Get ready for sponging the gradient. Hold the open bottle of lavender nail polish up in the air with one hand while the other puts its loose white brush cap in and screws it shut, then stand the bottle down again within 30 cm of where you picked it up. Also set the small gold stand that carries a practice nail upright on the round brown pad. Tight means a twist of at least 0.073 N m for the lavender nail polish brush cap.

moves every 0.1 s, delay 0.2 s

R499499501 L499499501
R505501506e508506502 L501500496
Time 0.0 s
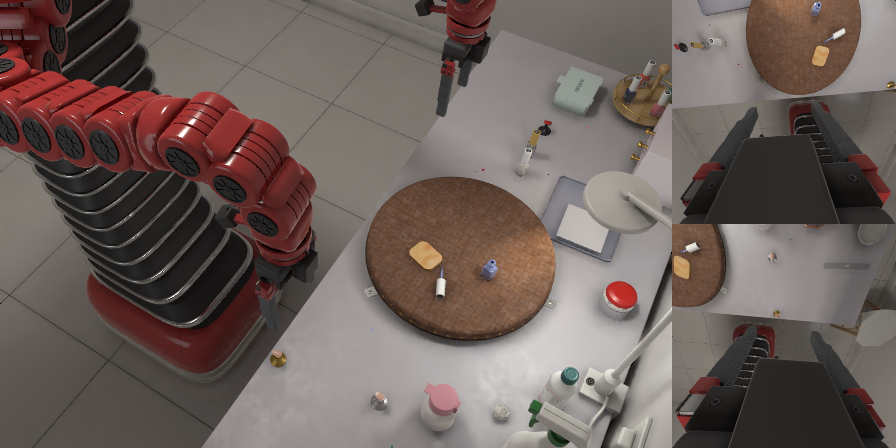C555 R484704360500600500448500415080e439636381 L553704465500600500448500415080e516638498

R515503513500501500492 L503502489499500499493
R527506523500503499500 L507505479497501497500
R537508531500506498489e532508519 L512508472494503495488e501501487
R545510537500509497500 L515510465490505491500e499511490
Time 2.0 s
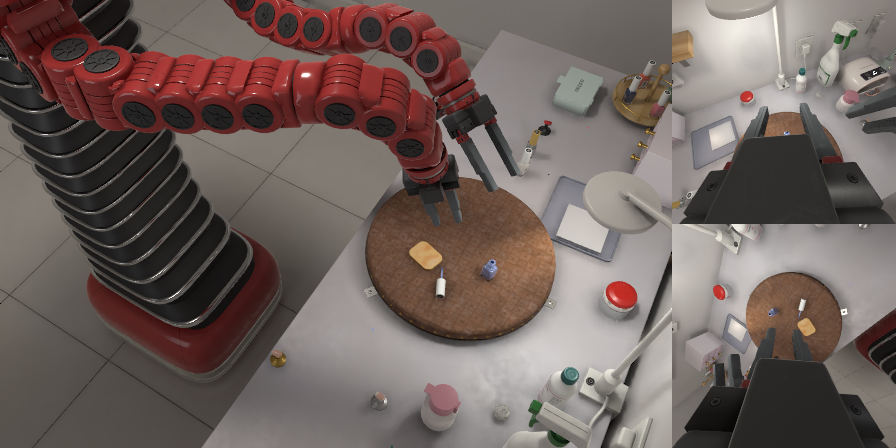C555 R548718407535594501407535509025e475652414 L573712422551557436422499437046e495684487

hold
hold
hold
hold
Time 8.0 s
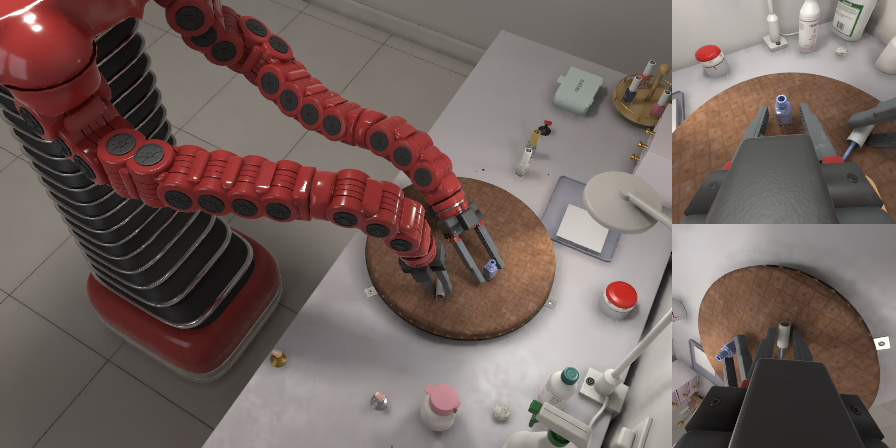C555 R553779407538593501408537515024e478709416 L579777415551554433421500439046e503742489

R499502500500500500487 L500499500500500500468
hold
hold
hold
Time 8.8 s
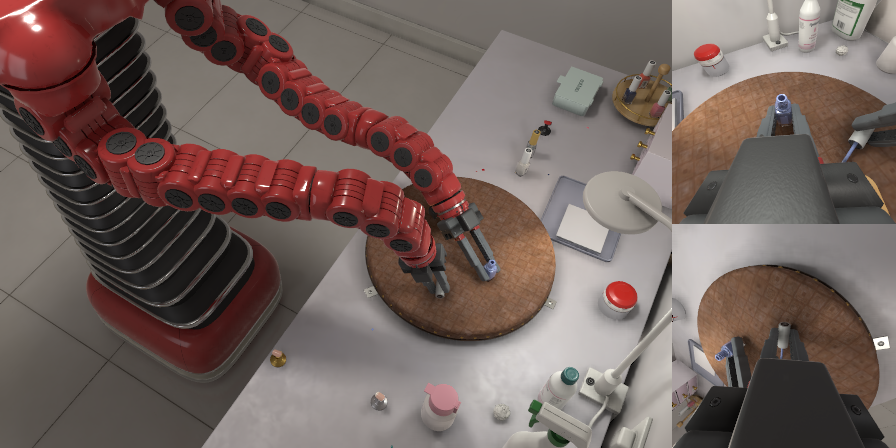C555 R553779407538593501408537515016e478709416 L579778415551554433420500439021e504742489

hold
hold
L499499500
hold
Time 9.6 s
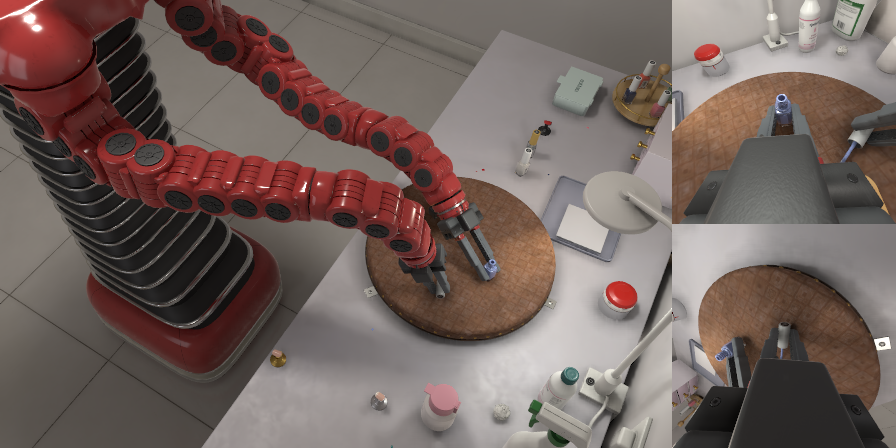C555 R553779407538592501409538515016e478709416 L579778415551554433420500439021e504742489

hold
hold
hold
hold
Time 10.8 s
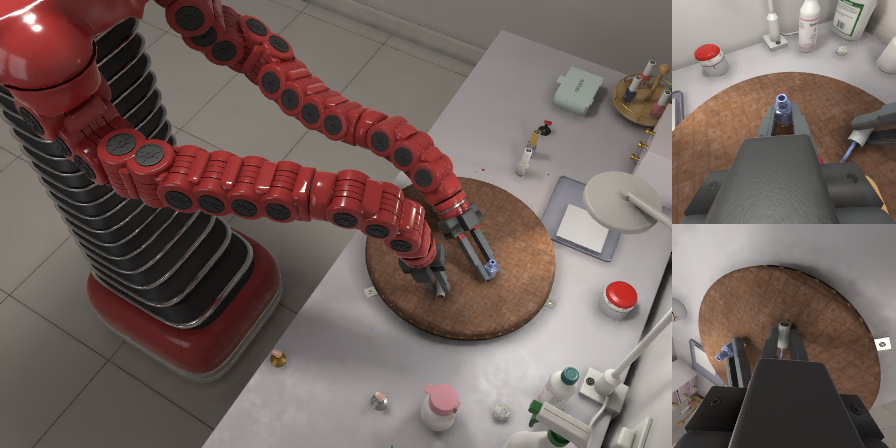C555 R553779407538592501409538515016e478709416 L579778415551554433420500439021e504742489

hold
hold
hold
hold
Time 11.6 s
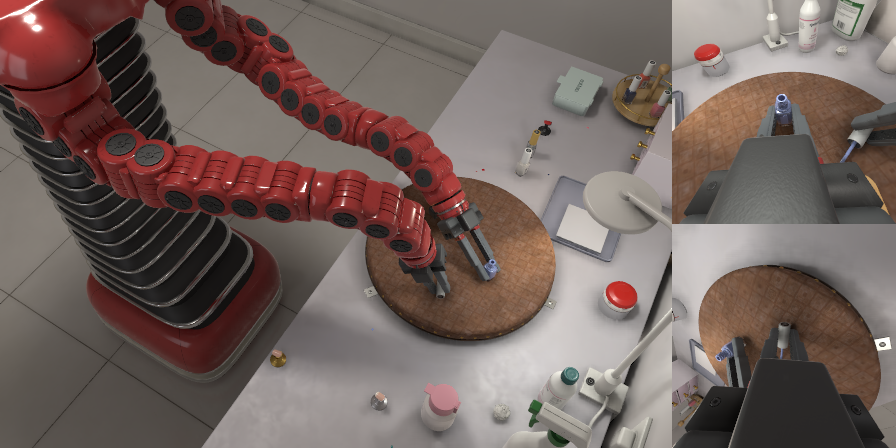C555 R553779407538592501409538515016e478709416 L579778415551554433420500439021e504742489

hold
hold
hold
R498499500
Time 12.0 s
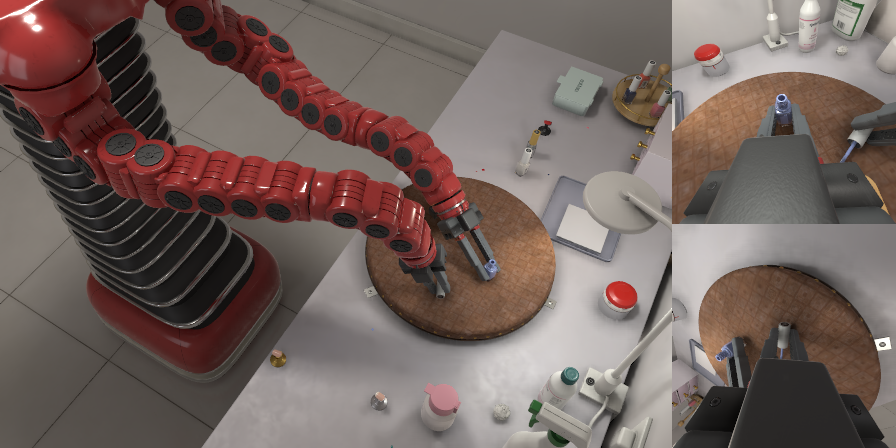C555 R553779407538592501409538515016e478709416 L579778415551554433420500439021e504742489

hold
hold
hold
R498499500500500500510
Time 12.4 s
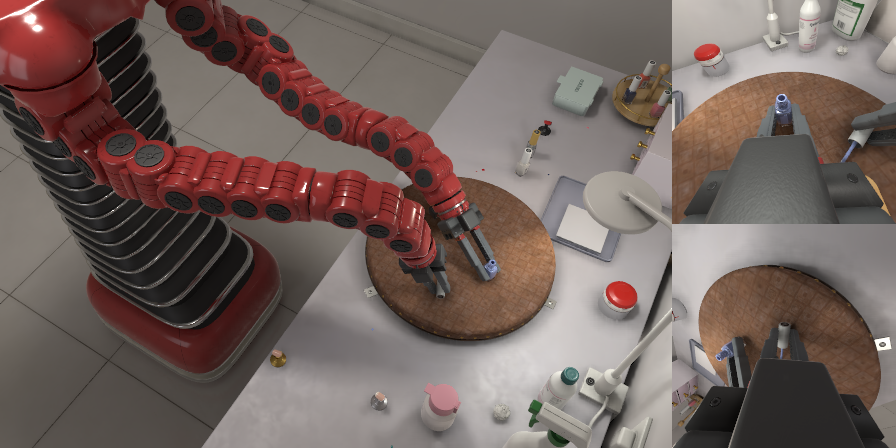C555 R553779407538592501409538515016e477709416 L580778415551554433420500439021e504742489

R498499500500500500504
hold
R498501501
R499502501
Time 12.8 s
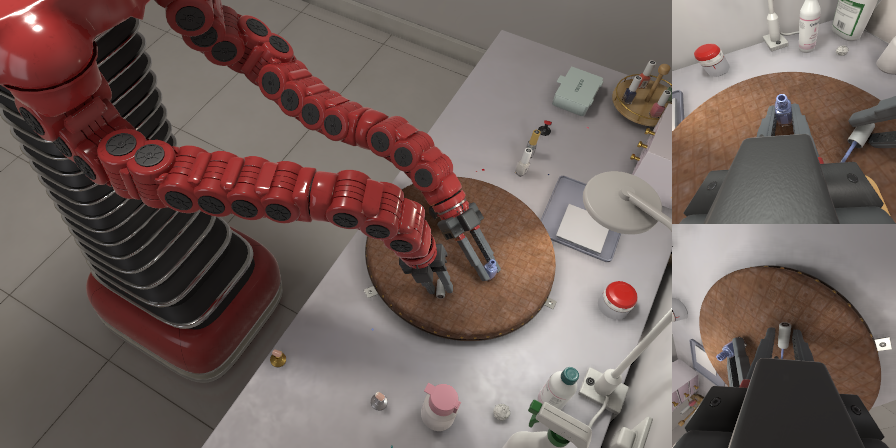C555 R553779407538592501409538515025e478709416 L580778415551554433421500439021e504742489

hold
hold
hold
R499501501500500500492
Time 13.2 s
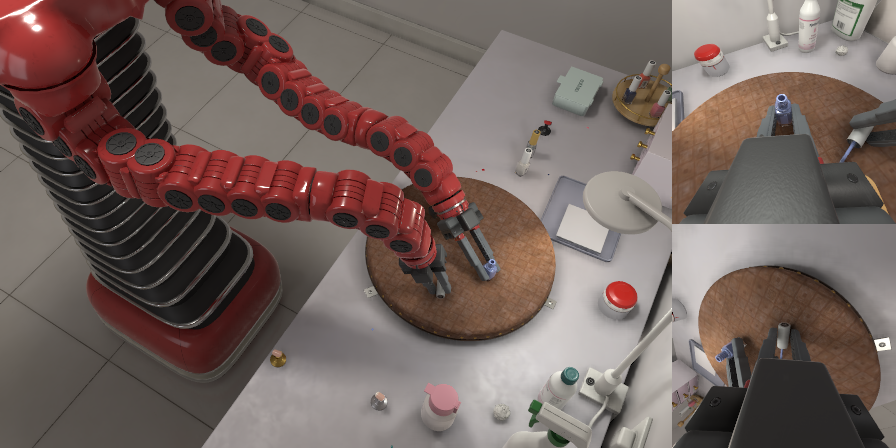C555 R553779407538592501409538515020e478709416 L579778415551554433420500439021e504742489

hold
hold
hold
R499501501500500500495
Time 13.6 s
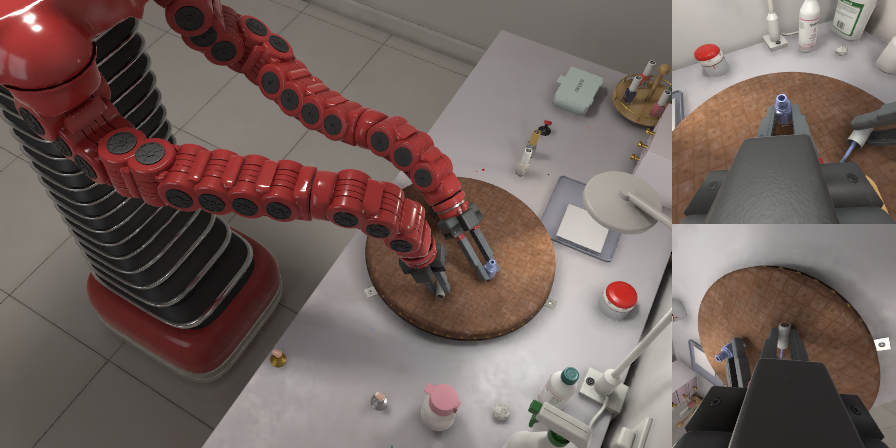C555 R553779407538593501408537515016e478709416 L579778415551554433420500439021e504742489

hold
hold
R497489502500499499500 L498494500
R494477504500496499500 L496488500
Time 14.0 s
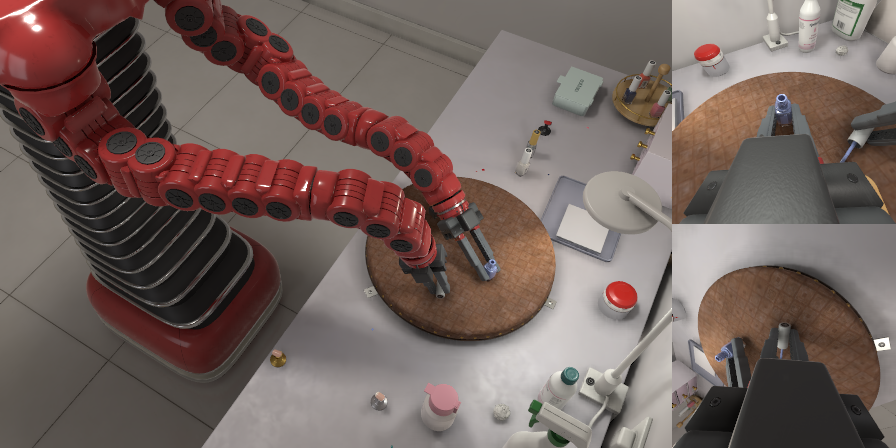C555 R553779407538593501408537515016e478709416 L579778415551554433420500439021e504742489

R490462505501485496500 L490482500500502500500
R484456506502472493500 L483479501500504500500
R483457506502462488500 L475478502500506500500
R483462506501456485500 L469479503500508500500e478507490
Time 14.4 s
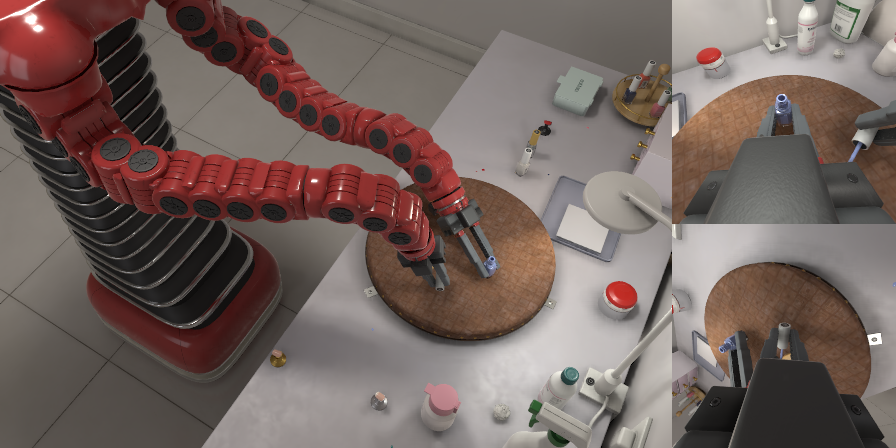C555 R551772408540592504408539507016e475707414 L578774415550555433420500440021e502742489

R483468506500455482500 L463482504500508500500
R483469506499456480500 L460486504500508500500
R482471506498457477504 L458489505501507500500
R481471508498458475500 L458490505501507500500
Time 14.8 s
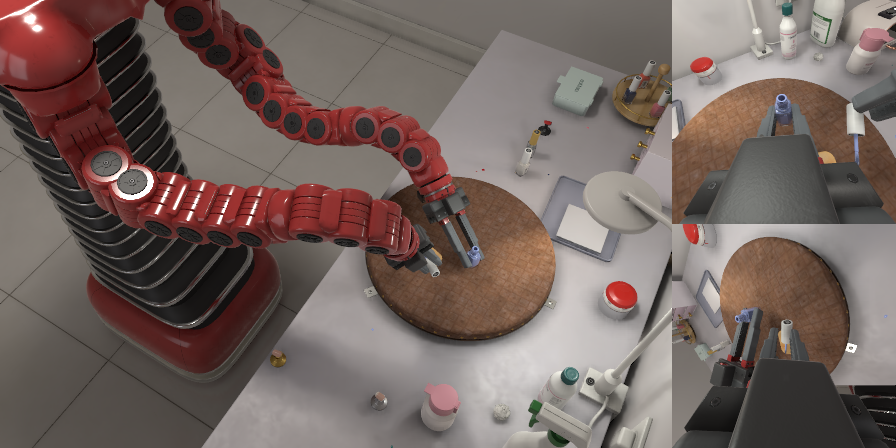C555 R546759410548584526424554465017e467713405 L568767416545554429415500447021e494744485

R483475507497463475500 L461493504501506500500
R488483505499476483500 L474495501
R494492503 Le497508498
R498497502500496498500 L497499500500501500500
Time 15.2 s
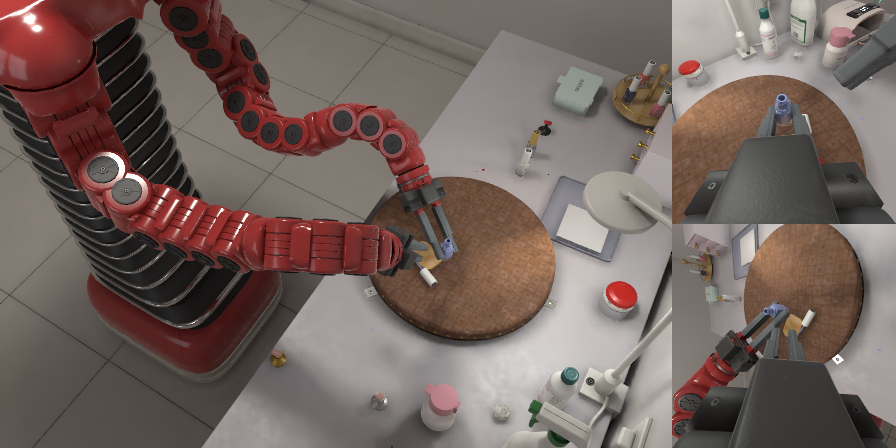C555 R540751412553571546464568436011e460717396 L554765418539554426412500453021e483745480

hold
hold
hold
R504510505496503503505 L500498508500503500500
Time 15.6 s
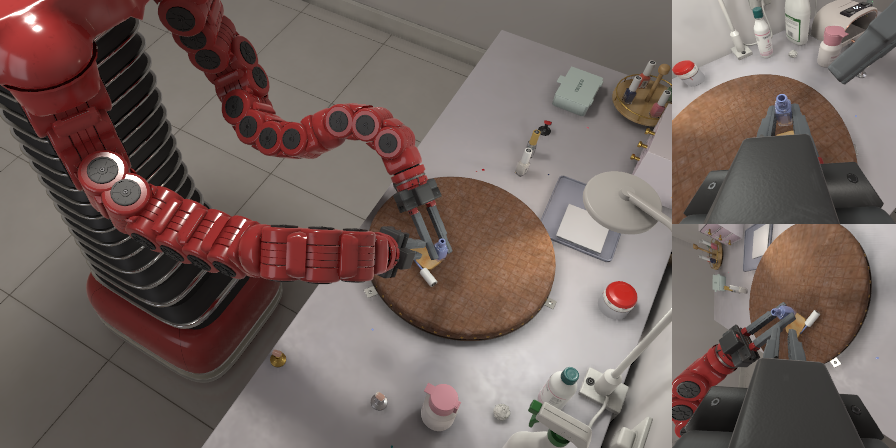C555 R540750413553569549471569434011e459718394 L553765418538554425411500454021e482747479

R509521509492508507516 L502498517500506500500
R513532513486514513500e520499540 L504499529500510500500
R514535512481520518515e523488550 L506499537500513500500
R511533509476524520500e527478555 L506498541500514500500
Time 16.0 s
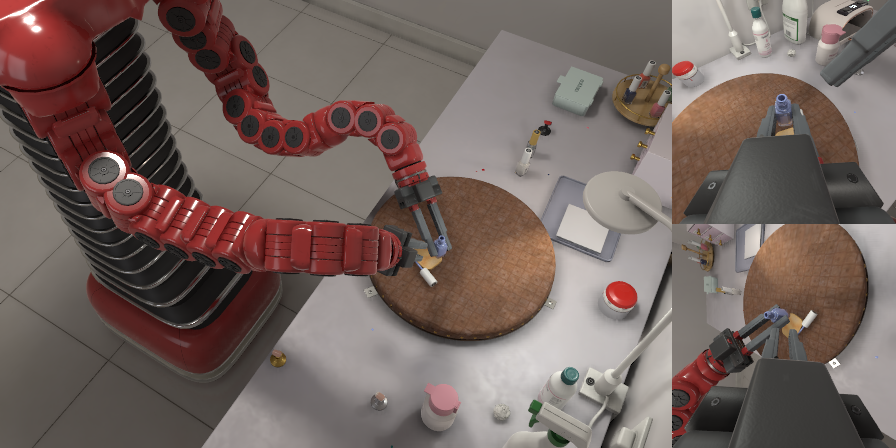C555 R541754414552574543464565432021e460719397 L553765421536555424409500458021e483747481

R509529505473526519500e528473557 L505499540500515501500
R506524501472527517500e530468554 L504498534499513501500
R504519497473526515500 L503498526499510500500
R501513496476522512500 L502497516
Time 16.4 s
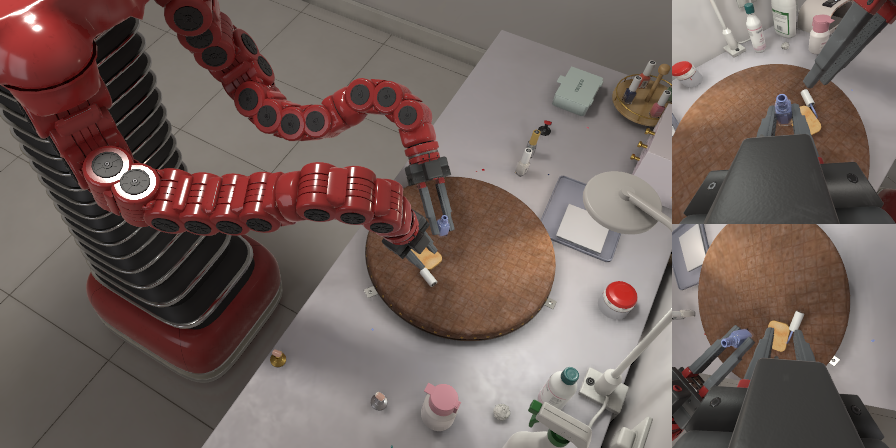C555 R545766417540591510435536433028e468714414 L555765434523555420404500472021e492747493

R499507495481517508500
R499501496488511504500 L499498502500501500500
hold
hold
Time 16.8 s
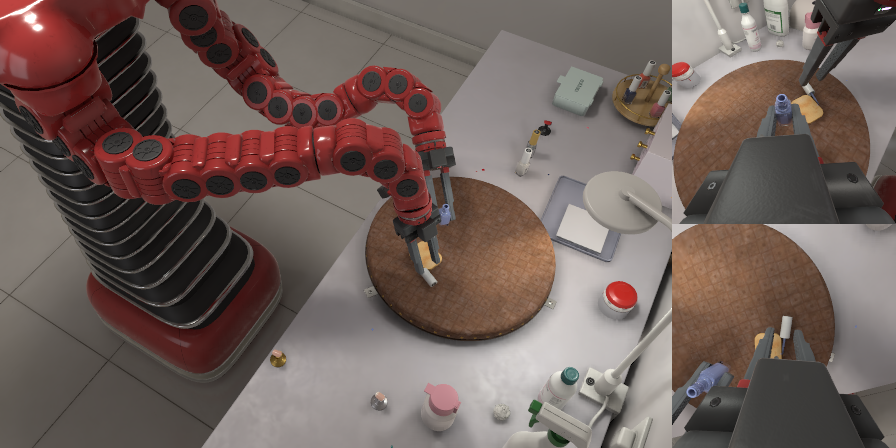C555 R546771416525594478417510445028e478703430 L556765439518554418402500479021e498746502

hold
L499498500
hold
hold
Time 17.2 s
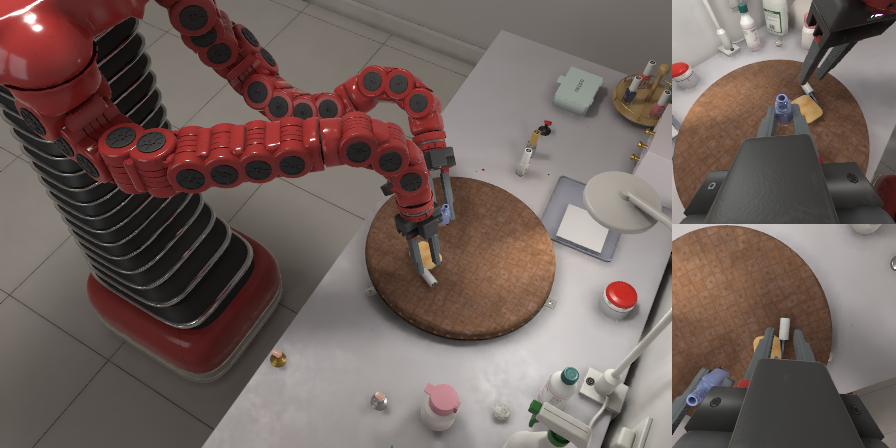C555 R546771416523594474415507448028e480701433 L556765439518554418402500479021e498746502

hold
L499498499
hold
hold
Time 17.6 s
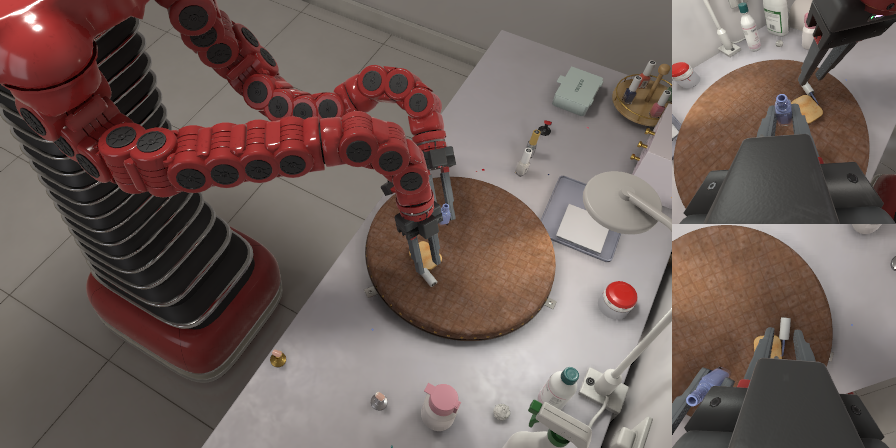C555 R547771416523594474415507448028e481701434 L556765439518554418402500479021e498746502

hold
R499504498
R500509497
R501514496
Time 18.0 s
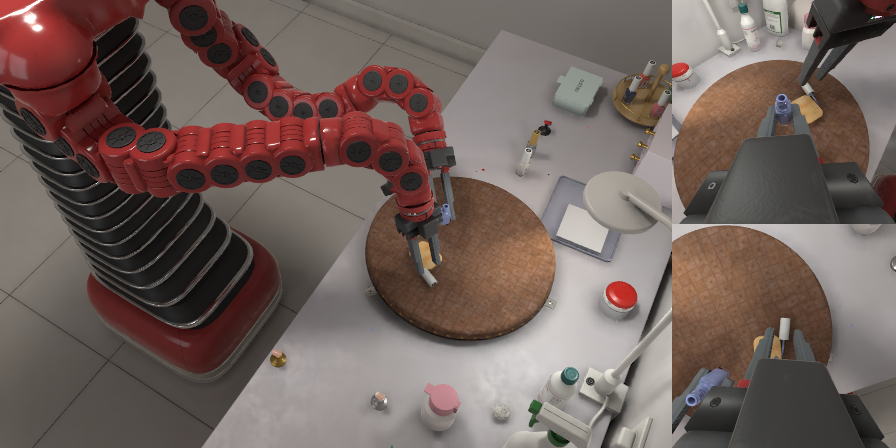C555 R546771416523594474415507448028e480701433 L556765439518554418402500479021e499746502

R501516496
R501515496
R501513496
R500509497
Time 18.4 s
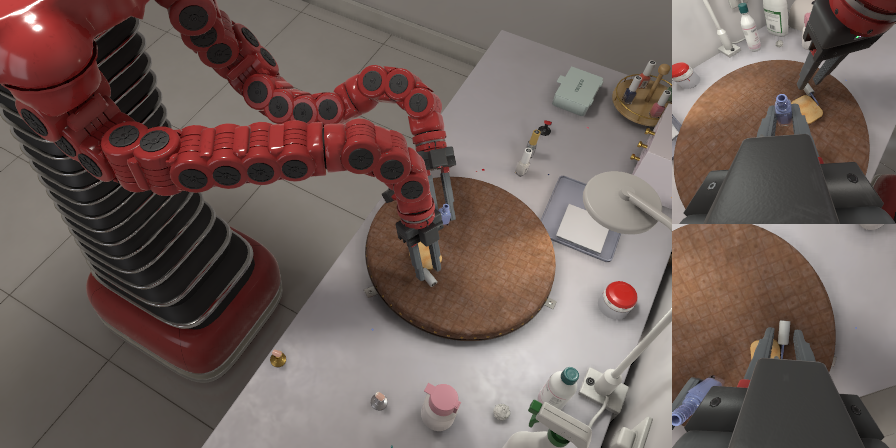C555 R547776414523594474415507448028e481703434 L556765439518554418402500479021e498746502

R500505499
R499502498
hold
hold
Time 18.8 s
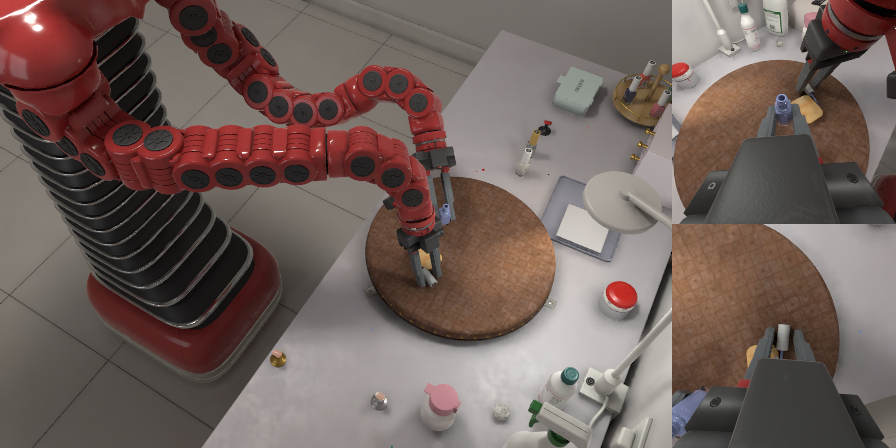C555 R548780413523594474415507448028e482706434 L556765439518554418402500479021e498746502

R498498500500500499483
hold
hold
hold
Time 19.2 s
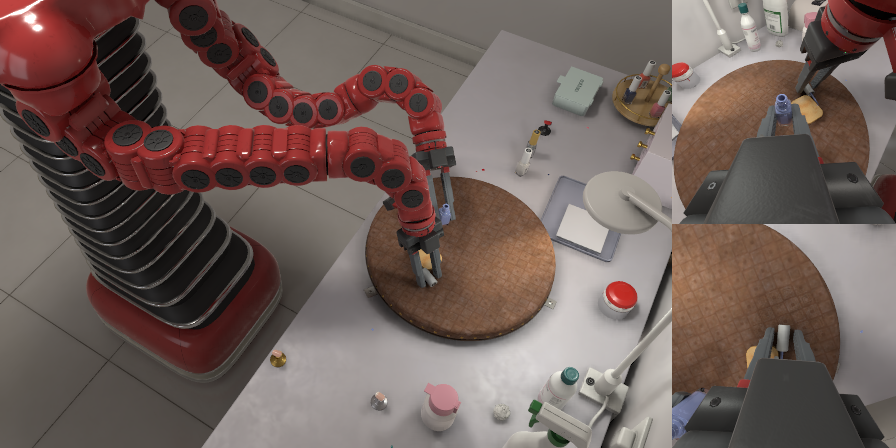C555 R548780413524594474415507448028e482706434 L556765439518554418402500479021e498746502

hold
hold
R498499500500500500495
hold
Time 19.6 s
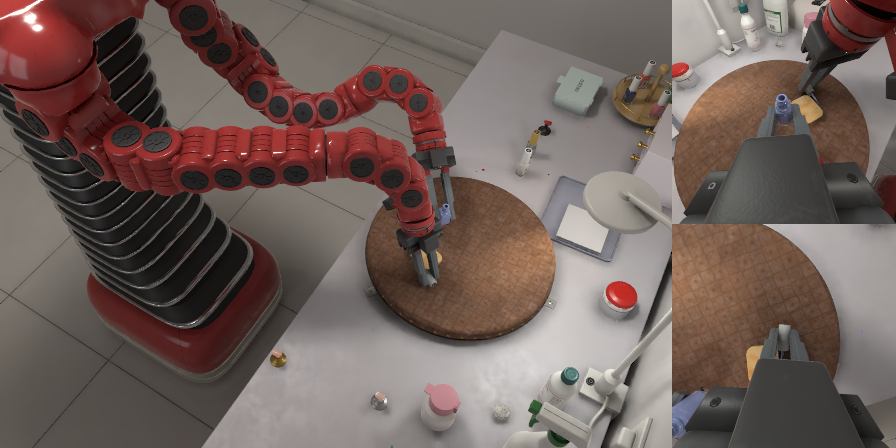C555 R548780413524594474415507448016e482706433 L556765439518554418402500479021e498746502

hold
R497487502 L497496499500501500500
R495475503500498499500 L495494499501502500500
R494466504502494496500 L494493498501504500500
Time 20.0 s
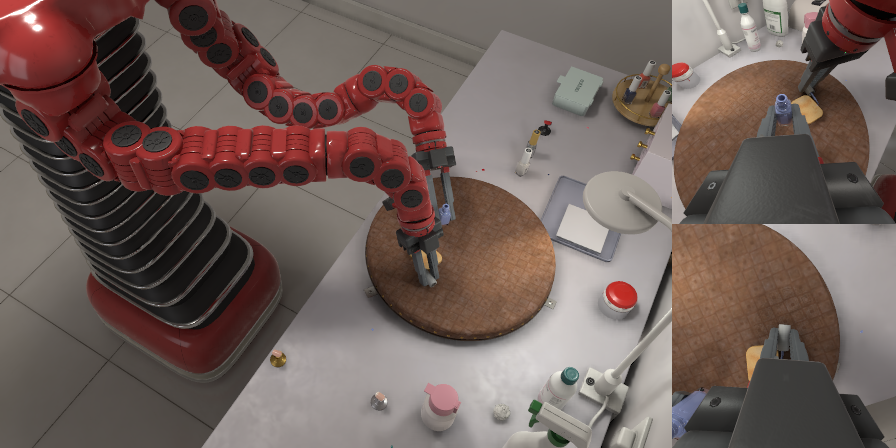C555 R548780413524594474415507448016e482706433 L556765439518554418402500479021e498746502

R491467505504489493500 L493494498501505500500
R490470506506485491500 L494496498501506500500
R491474507506484490500 L494496499500506500500
R492480506506486491500 L495497500500506500500
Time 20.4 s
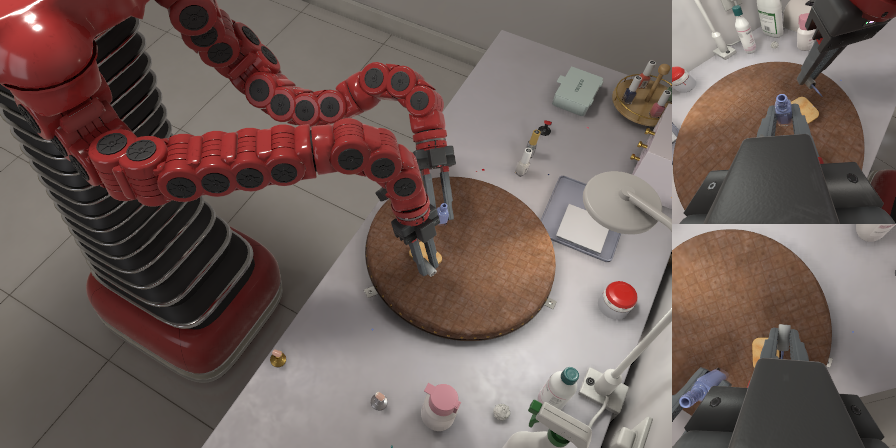C555 R546770414530593477420512442016e477702430 L555763438514555418401500483021e500744502

R495484506504488492500e478517486 L495497500500505500500e507497507
R496487505503489493500e483525494 L495498500500504500500e506497505
R500484507503489492500e489534507 L495497499500504500500e505496505
R497487502503491492500e494539515 L495498499500504500500
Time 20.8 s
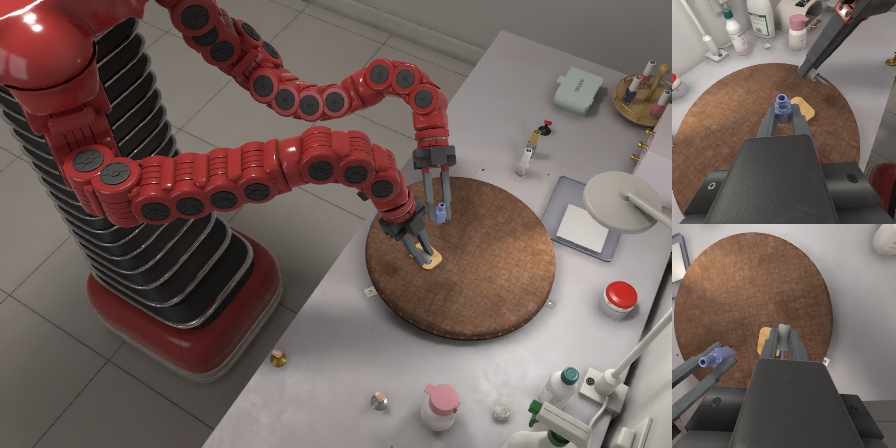C555 R544763417542590488432523431016e466704422 L553762438509555417401500490021e502743505

R495490501503492493500e494535519 L495497499501504500500
R492492500502491492500e494530519 L494498500501505500500
R491488503502487489500e492527522 L491497498501507500500
R489484506503483486500e490526521 L488497498500509500500
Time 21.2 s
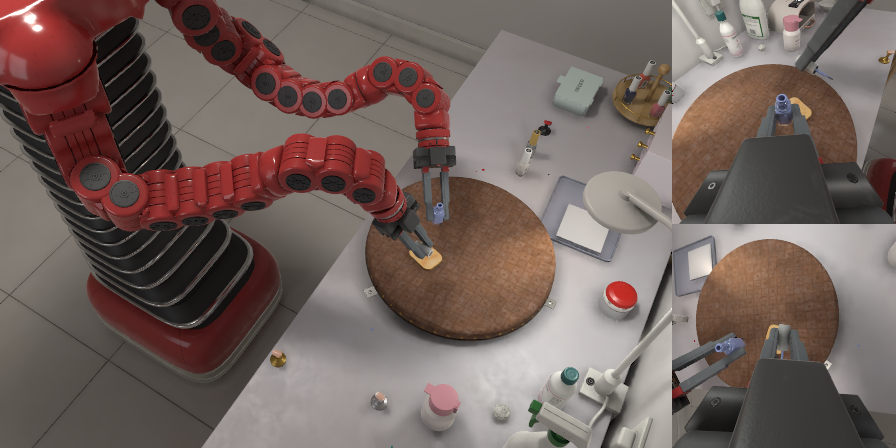C555 R543759418551586497442531425016e462716426 L552762438505556417400500494021e504742506

R488481507503481483500e490525517 L486496498500511500500
R487479508502478478500e489528509 L482496497500513500500
R486476510502475474500e486534498 L477496495500515500500
R485474511501474470500e483540487 L474495495499515500500e511486511
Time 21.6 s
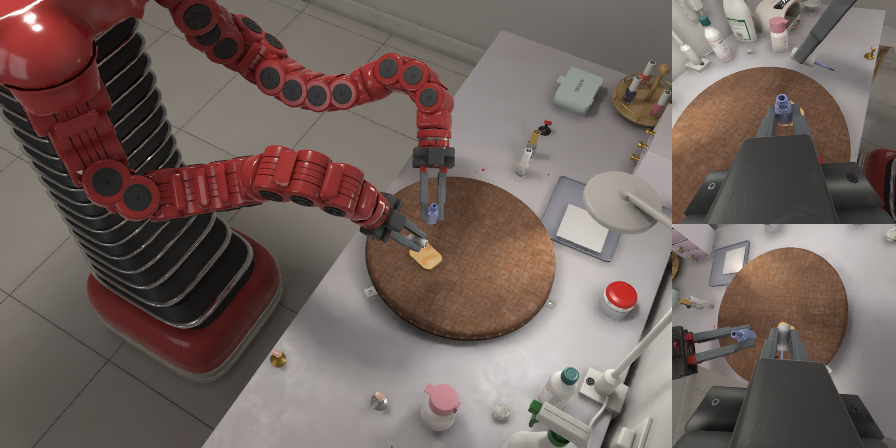C555 R540753419565576511464543417016e459724433 L548761437496556417400500505021e506739509

R484473513500474467500e479543478 L472495494499516500500e510483511
R484475514499475464500e475543478 L470497494499515500500e509485508
R484476513499477462500e475543477 L470497494499514500500
R485479514499479461500e475544481 L473497495499511500500
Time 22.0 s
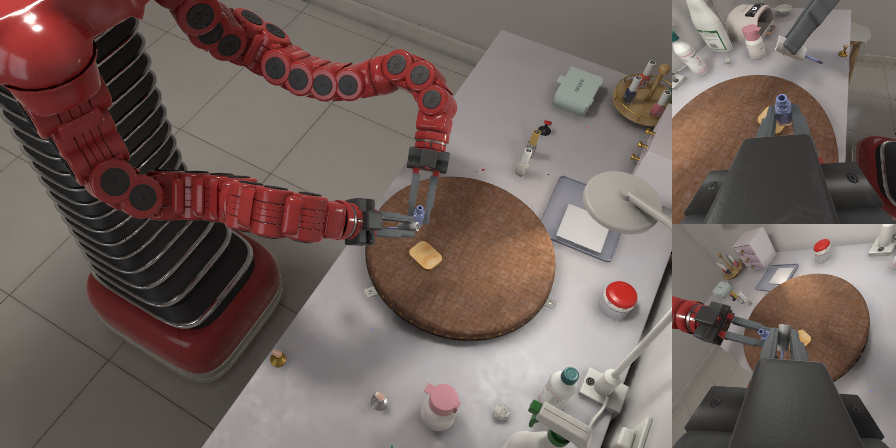C555 R536745423580550533505548413016e453736432 L540761435481555419403500523021e510735512

R486480514500481460500e478540483 L476497495499509500500
R487482514500484459500 L480498495
R489483513500486458500 L485498496
R491486512501490459500 L491499498500501500500
